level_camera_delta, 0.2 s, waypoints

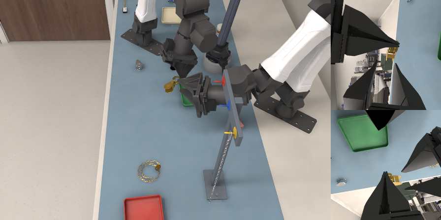R 69 703 707, -30 94 -19, 23 -12 -97, 1. L 63 697 662, -94 26 21, 24 96 -12, 36. Camera 1624, 1 78 63, 100 -2 0

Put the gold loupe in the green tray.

R507512513501477501499 L506497480500502498500
